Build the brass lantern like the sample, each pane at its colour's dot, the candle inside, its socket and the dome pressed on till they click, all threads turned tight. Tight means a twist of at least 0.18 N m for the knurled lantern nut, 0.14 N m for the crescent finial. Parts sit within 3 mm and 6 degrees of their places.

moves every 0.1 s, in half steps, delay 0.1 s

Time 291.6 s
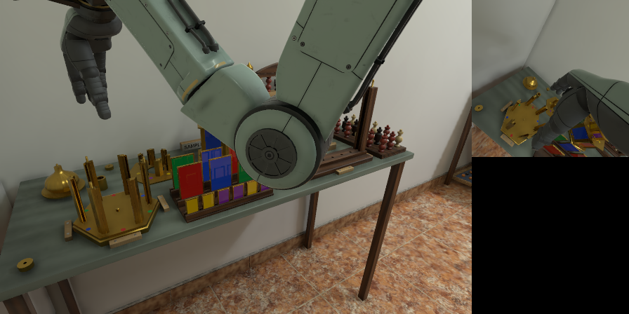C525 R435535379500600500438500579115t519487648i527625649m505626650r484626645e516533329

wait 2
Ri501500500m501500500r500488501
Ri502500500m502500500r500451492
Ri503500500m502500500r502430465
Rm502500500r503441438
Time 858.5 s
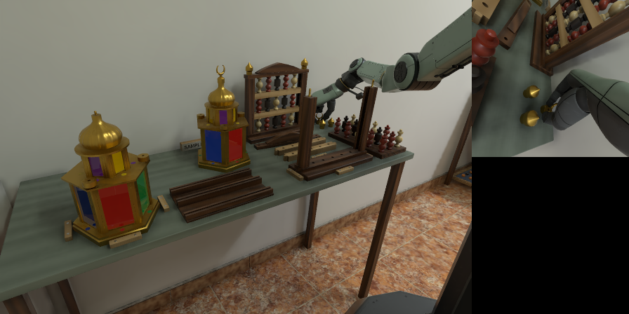C525 R592601554501594534400500504006t519537648i521571650m508553580r487549571e627534453

R515450481m500501497r500501497
R524454465
R526456454
R520460445r500501499
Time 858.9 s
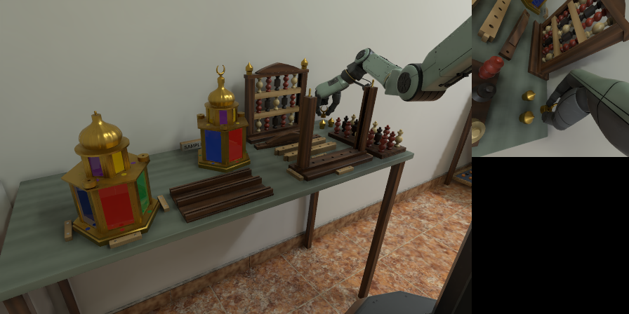C525 R596591549502594535400500504006t519537648i521571650m508554576r487550568e628540448

R513464439
R508464431
R500462423
R491464416
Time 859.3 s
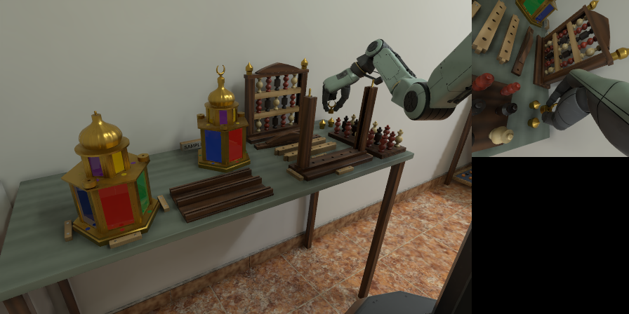C525 R598582535502594535400500504006t519537648i521571650m508554576r487551567e630551438

R479464408
R465462401
R452460397
R445462398
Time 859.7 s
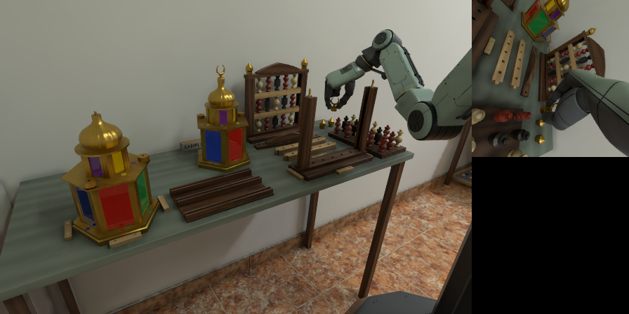C525 R593574514502594535400500504006t519537648i521571650m508554576r487551567e628560425

R437466404
R431468405
R428468408
R424470410
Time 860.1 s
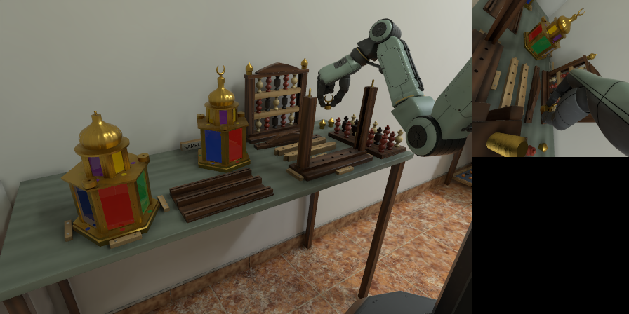C525 R579566493502594535400500504006t519537648i521571650m508554576r487551567e623566414

R421470413
R417472416
R416472418
R414474420
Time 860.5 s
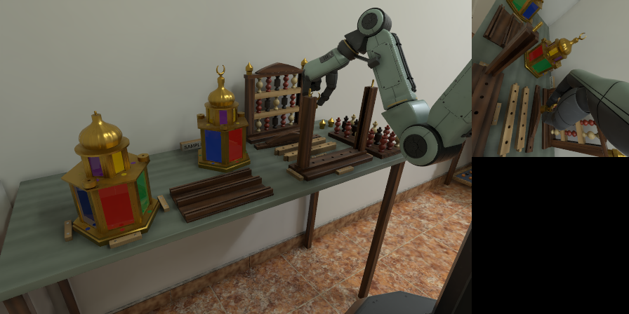C525 R561559474502594535400501504006t519537648i521571650m508554576r487551567e616568406

R414474420
R412474423t502510498
R411474425
R409476427
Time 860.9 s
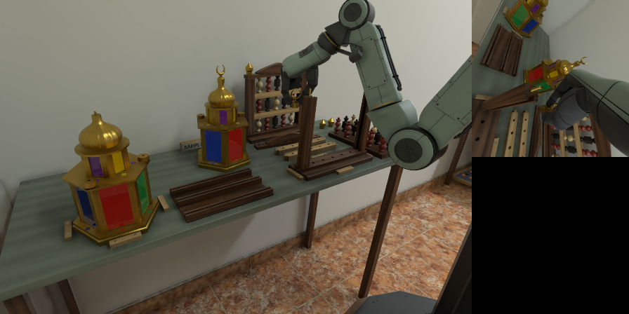C525 R542554456502594535400501504007t520537648i521571650m508554576r487551567e606567402

R408476430
R408476430
R406478430500500502500
R406478432
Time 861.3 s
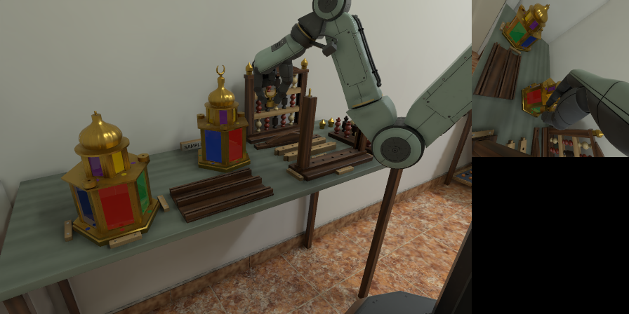C525 R521548441502594534400501504006t520537649i521571650m508554576r487551567e593564398

R404476432
R404478432
R402480435
R403480437
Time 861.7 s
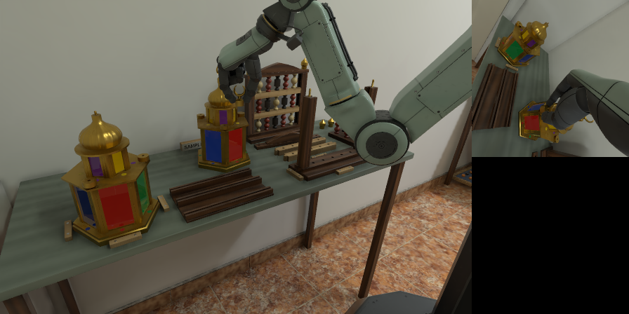C525 R500544426502594535400501505006t520537649i521571650m508554576r487551567e578558392

R403480437
R401480437
R399480439
R398480442
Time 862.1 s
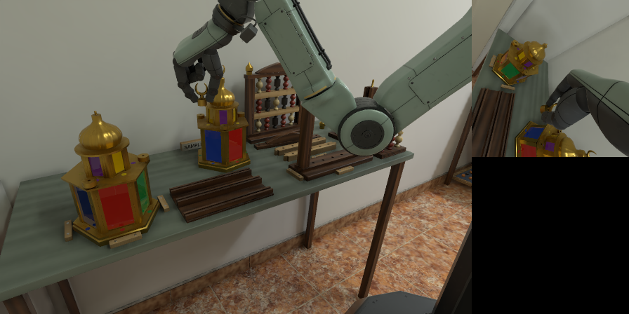C525 R478539411503594535400501505006t520537649i521571650m508554576r487551567e564549385

R398482442
R398484444
R400484445
R403486447
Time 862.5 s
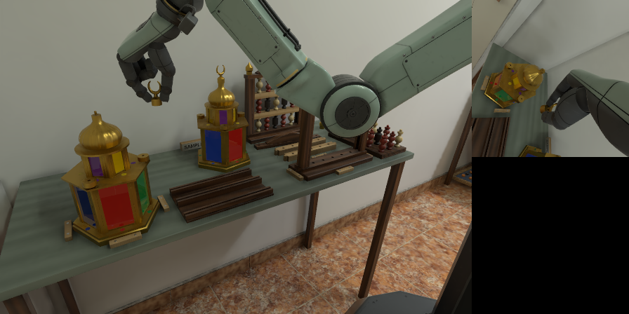C525 R455536398503594535400501505006t520537649i521571650m508554576r487551567e551537378

R408488452
R419492460
R436496471
R454500480
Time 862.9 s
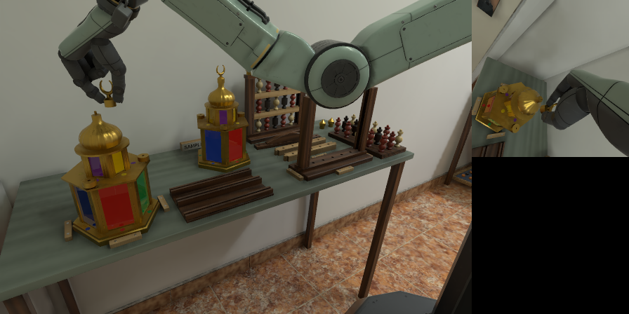C525 R436533388503594535400501505006t520537649i521571650m508554576r487551567e541521372

R472502489
hold
hold
hold
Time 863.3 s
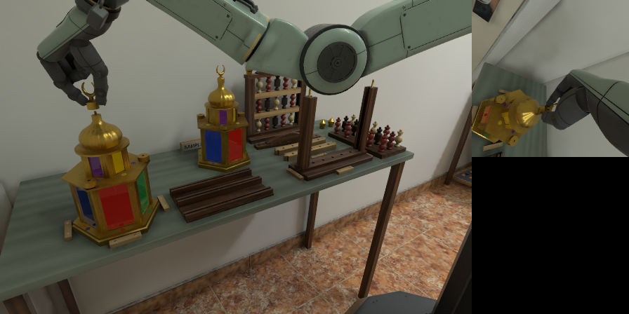C525 R431534385502594535400501504006t520537649i521571650m508554576r487551567e538515370

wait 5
R500500500
hold
hold
hold
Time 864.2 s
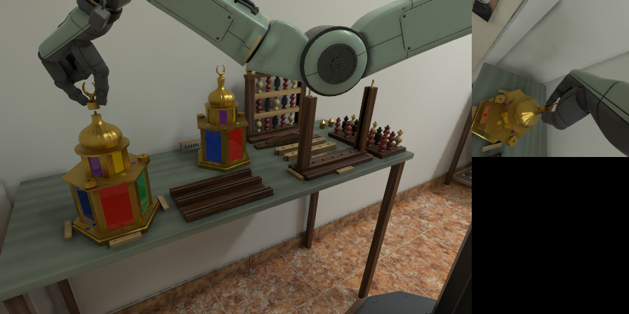C525 R431534385502594535400500504006t520537649i521571650m508554576r487551567e538516370

R500500502
R499500504502500502500
R499502504503500504500
R500506500
R500508500
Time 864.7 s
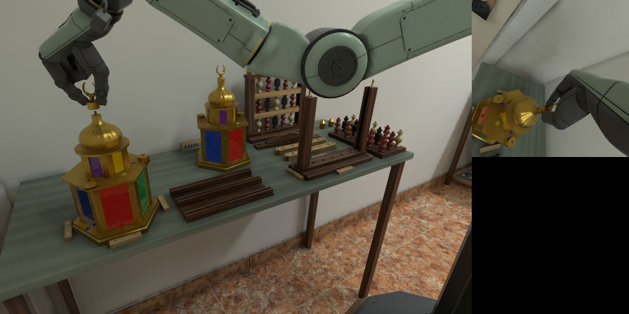C525 R431534386500593536400498504006t520537649i521571650m508554576r487551567e538516370

R500508500
R500508500
R500508500
R500506500
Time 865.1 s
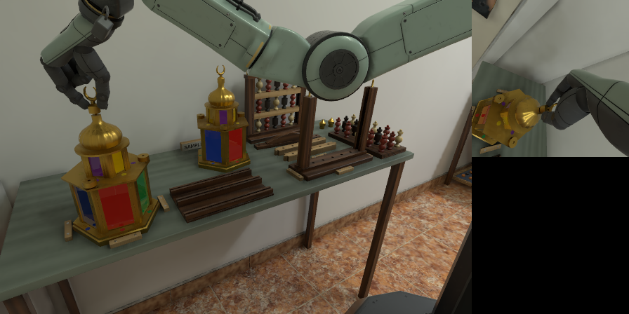C525 R431536386500593536400499504006t520537649i521571650m508554576r487551567e539518370

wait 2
Rt501505499i501495499
Rt500501500i500500501
Rt500499500i500501500
hold
Rt500499500i500501499
hold
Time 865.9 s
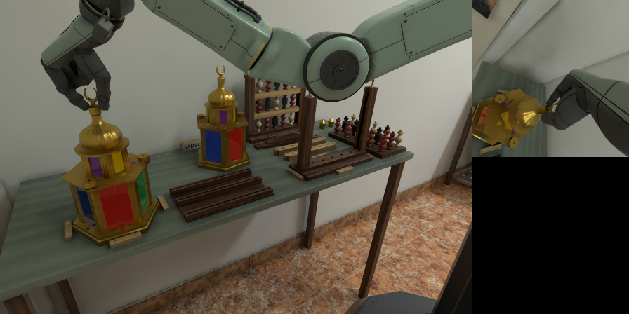C525 R431537386500593536400498504009t520535649i521572650m508554576r487551567e539518370

Rt500495500i499506500m500500501r500500501
Rt500493500i499508500m500498504r500498506
Rt500495500m500499509r500499506
R500500500t500499500m500501506r500499506
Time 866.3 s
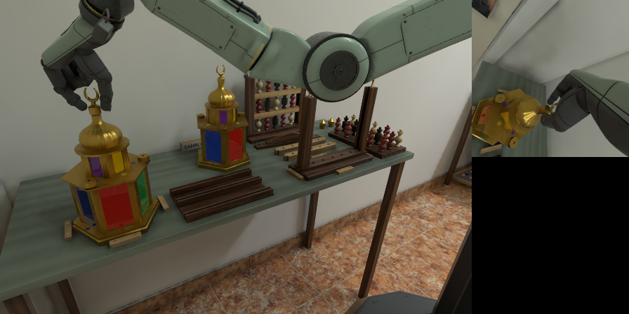C525 R431537386500593536400498504017t519529649i520579650m508552579r487550571e539518370

Rt500502500m500500503r500499506
Rm500500503r500499505
R500500502496500499500m500500503r500499504
R500498502490500500500
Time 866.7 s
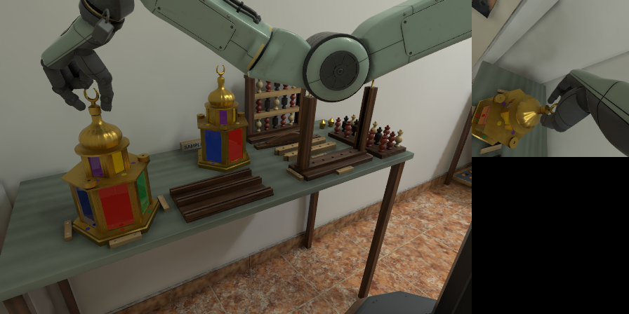C525 R431537386500594535400499504017t520530649i520581650m508552585r487549578e539518370

R501500504484500501500m499500503
R501500506478500500500m499500504
R501502508471500499500m499501504
R502504510467500500500m500501505
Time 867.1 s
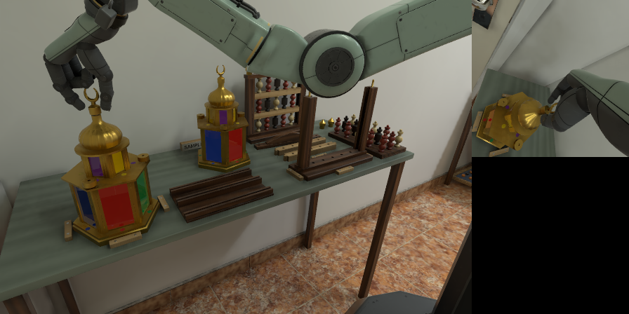C525 R431536386500598522400499504017t520530649i520581650m508552588r487548579e539517373

R501506508465500500500
R499506506465500500500m500500503
R499502506469500500500
R501498506474500501500m500500499
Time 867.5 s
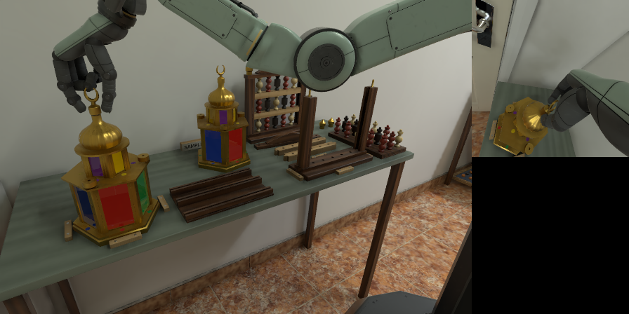C525 R431537387500600497400500505017t520530649i520581650m508553592r487548579e539516382

R503500506478500502500m500500498
R501500504482500501500
R500500502488500500500
hold
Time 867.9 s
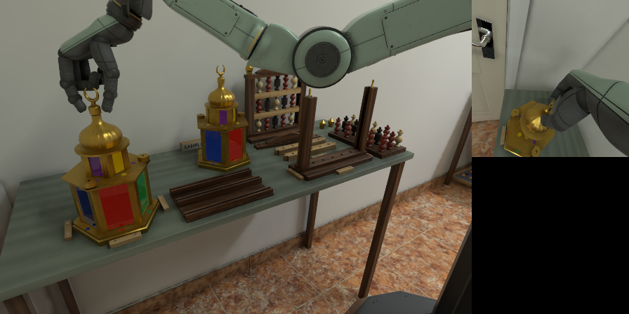C525 R431537387499598482400500505017t520530649i520581650m508553590r487548579e539516387

hold
hold
Rt500503500i500499500
Rt500506500i500496500
Rt500506500i500496500
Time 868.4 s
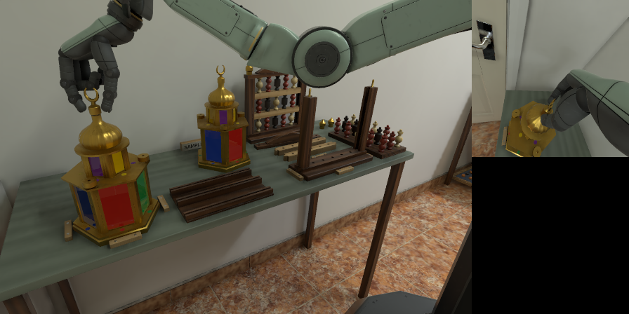C525 R431537387499598481400500505015t520532649i521580650m508553590r487548579e540516388

Rt500505500i500496500
Rt500505500i501495500
Rt500500499
Rt500499499i500495500
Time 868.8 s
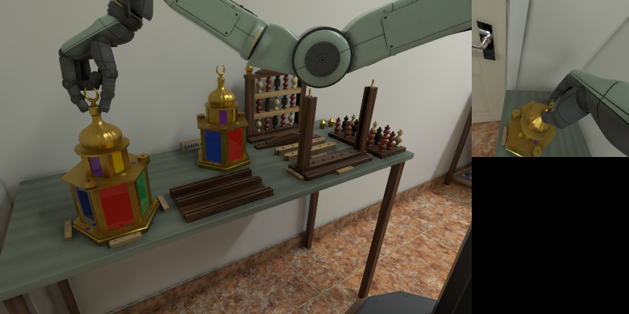C525 R431537387499598481400500505008t520537649i521575650m508553590r487548579e540516388

Rt500504499i500499500
Rt500509499i500496499m500500498r500500499
Rt501513497i501493497m500499496r500500496
Rt501513497i501491497
Rm500500496r500500496
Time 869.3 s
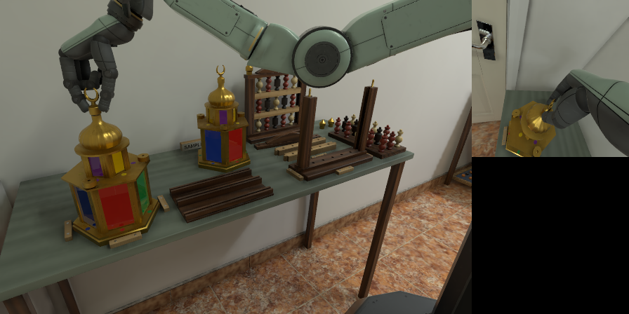C525 R431537387499598481400500505006t519538649i521573650m508553588r487548578e540516388

Rm500500496r500500497
Rm500500496r500500497
Rm500500496r500501497
hold
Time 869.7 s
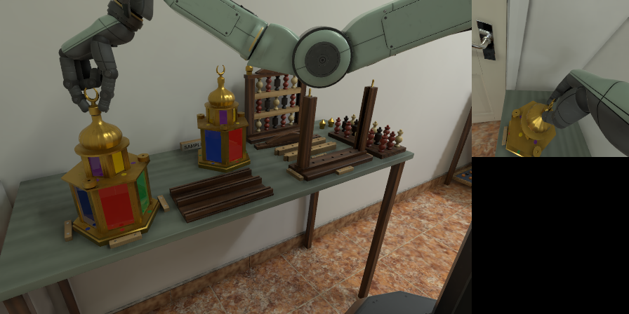C525 R431537387499598481400500505006t519538649i521573650m508552583r487548573e540516388

Rm500500496r500501497
hold
Rm500500497r500501497
Rm500501497
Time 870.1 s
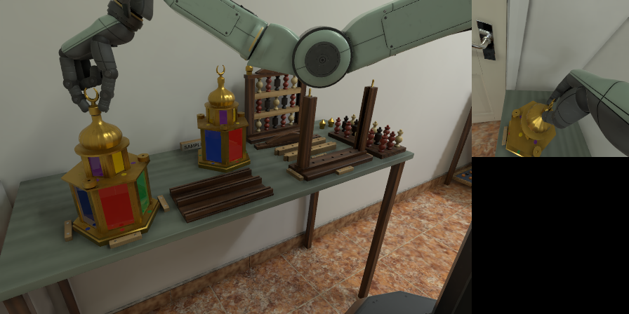C525 R431537387499598481400500505006t519538649i521573650m508553579r487550570e540516388

hold
Rr500501499
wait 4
Rt501505499i501495499m500500501r500500501
Rt500496500i500504500m500500503r500499502
Rt498496500i502505500m500500504r500499503
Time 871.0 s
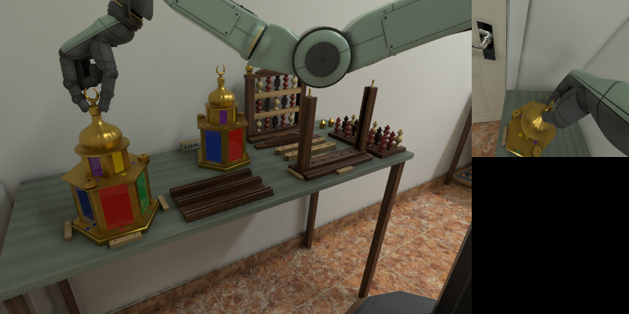C525 R431537387499598481400500505006t519538649i521573650m508554576r487551568e540516388

Rt493498500i507503500r500499503
R500502500t487503500i511498500m500500503r500500503
Rt486507500i513493500
Rt491508500i509492500r500500502
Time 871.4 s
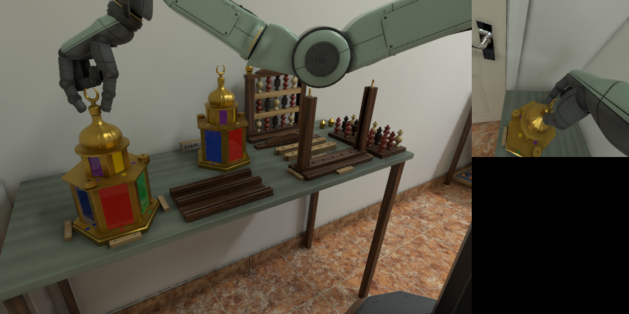C525 R431537387499598481400500505011t512535649i528577650m508553580r487550571e540516388

Rt499509500i502491499m500500501
Rt506511499i495490498m500500501
Rt509511499i493489497m500500502r500500501
Rt510507499i495493498
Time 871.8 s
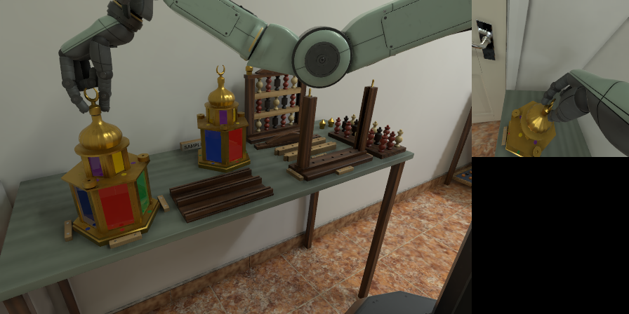C525 R431537387499598481400500505000t505544649i535566649m508553582r487550573e540516388

Rt510506499i496494497
Rt511506499
Rt512507499i496494497
Rt512508498i495493497
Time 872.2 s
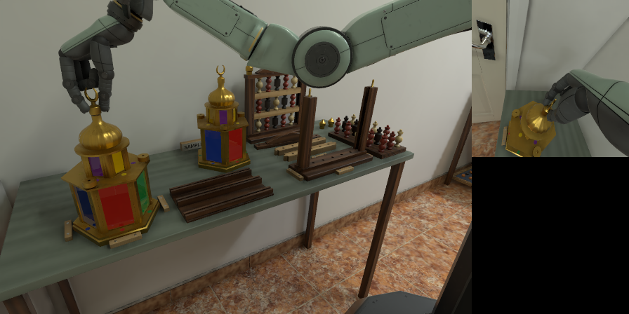C525 R431537387499598481400500505000t507542649i532568650m508553583r487550574e540516388

Rt513508497i494493497r500500501
Rt512510497i494492497
Rt512511497
Rm500500501
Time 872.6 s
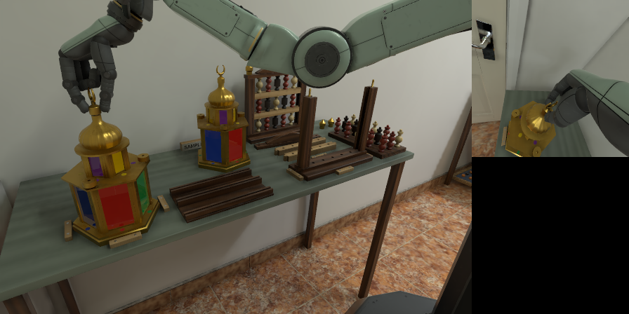C525 R431537387499598481400500505005t513538649i525571650m508553583r487550575e540516388

Rt505500499i498503500
Rt503497499i498506500
Rt502497499i500506500
Rt496498500i504503500
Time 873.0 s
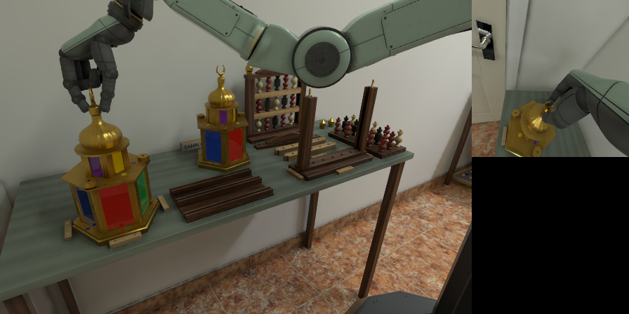C525 R431537387499598481400500505009t518536649i522574650m508553584r487550575e540516388

Rt490502500i510499500
Rt486506500i513494500
Rt488508500i511492500
Rt495509500i504492499
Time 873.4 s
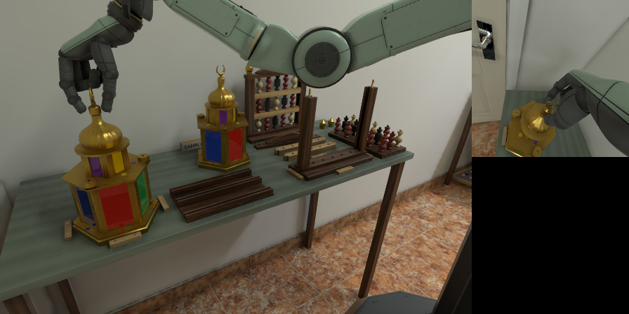C525 R431537387499598481400500505009t509536649i531575650m508553584r487550575e540516388

Rt504510499i498491498
Rt509511499i494489497
Rt511507500i495492498
Ri496494498
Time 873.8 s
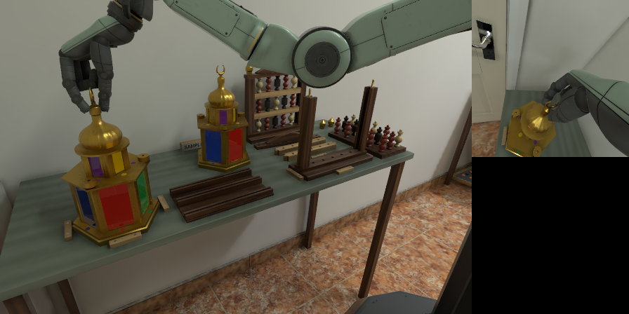C525 R431537387499598481400500505000t505545649i534566649m508553584r487550575e540516388

Rt511506499i496494497
Rt511507498i495494497
Rt512507498i495494497
Rt512508498i494493497
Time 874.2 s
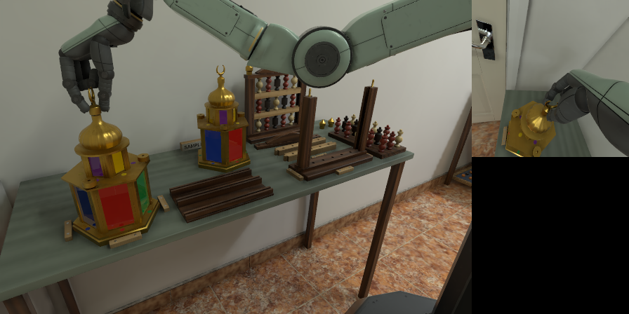C525 R431537387499598481400500505000t508542649i531568650m508553584r487550575e540516388

Rt513509497i495493497
Rt512510497i495492497
Rt511512497
Rt505500500i496502500
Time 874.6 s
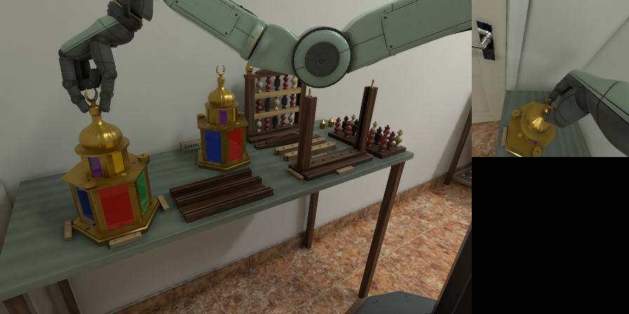C525 R431537387499598481400500505005t514538649i524571650m508553584r487550575e540516388

Rt503498499i498504500
Rt502496499i499506500
Rt499497500i503504500
Rt492500500i508501500
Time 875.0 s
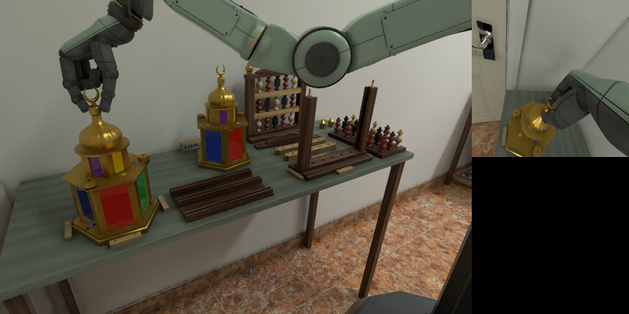C525 R431537387499598481400500505010t519535649i521575650m508554584r487550575e540516388

Rt487505500i513496500
Rt486508500i512493500
Rt492509500i507492500
Rt501509500i500491499
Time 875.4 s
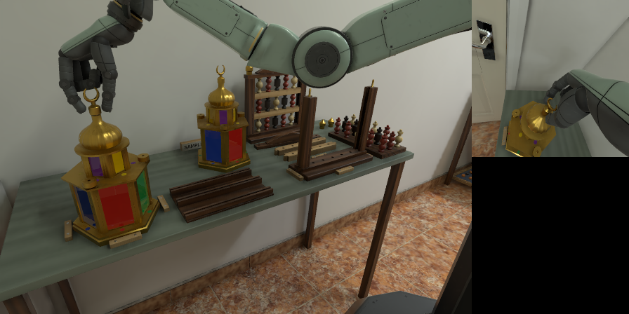C525 R431537387499598481400500505007t506538649i534574650m508554584r487550575e540516388

Rt508511499i495489498
Rt510511499i494489497
Rt510507499i495493497
Rt510506499
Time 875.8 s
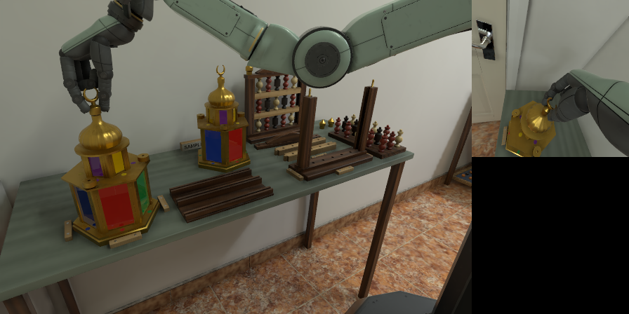C525 R431537387499598481400500505000t506544649i534567650m508554584r487550575e540516388

Rt511507499i496494497
Rt512507498i495494497
Rt512508498i494493497
Rt512509497i494493496
